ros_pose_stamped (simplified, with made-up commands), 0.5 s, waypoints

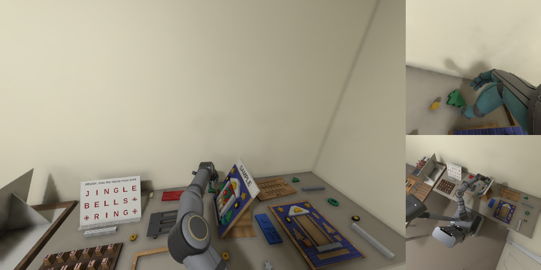R 635 -20 59, 0 0 -100, 77 -64 0, 49, tips 13 9 105, 20 70 105, 5 70 105. Base. Camera 31 144 642, 91 -15 -39, -17 -99 0
pose: {position: {x: 0.6347, y: -0.0198, z: 0.0586}, orientation: {x: 0.905, y: 0.425, z: 0.001, w: 0.001}}
gripper: {position: 0.0488}
thumb: {thumb_x: 0.0127, thumb_y: 0.0088, thumb_z: 0.1047}
index: {index_x: 0.0202, index_y: 0.0702, index_z: 0.1053}
middle: {middle_x: 0.0054, middle_y: 0.0701, middle_z: 0.1053}
base: {forward: 0.0000, left: 0.0000, turn_left: 0.000}

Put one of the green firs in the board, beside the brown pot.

pose: {position: {x: 0.6298, y: -0.0234, z: 0.0594}, orientation: {x: 0.922, y: 0.388, z: 0.001, w: 0.001}}
gripper: {position: 0.0386}
thumb: {thumb_x: 0.0127, thumb_y: 0.0138, thumb_z: 0.1047}
index: {index_x: 0.0202, index_y: 0.0652, index_z: 0.1053}
middle: {middle_x: 0.0054, middle_y: 0.0651, middle_z: 0.1053}
base: {forward: 0.0000, left: -0.0001, turn_left: 0.000}
